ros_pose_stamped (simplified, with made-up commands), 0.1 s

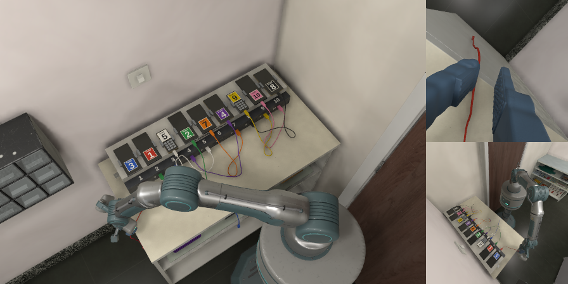R 490 515 857, 17 10 -98, 88 43 20, 22. Base. Camera -120 429 2403, 42 -24 -88, -55 -84 -3
pose: {position: {x: 0.4904, y: 0.5152, z: 0.8566}, orientation: {x: 0.524, y: 0.846, z: 0.088, w: 0.046}}
gripper: {position: 0.0223}
base: {forward: 0.0000, left: 0.0000, turn_left: 0.000}

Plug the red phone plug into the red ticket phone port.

pose: {position: {x: 0.4903, y: 0.5185, z: 0.8439}, orientation: {x: 0.542, y: 0.835, z: 0.074, w: 0.050}}
base: {forward: 0.0002, left: 0.0000, turn_left: 0.000}
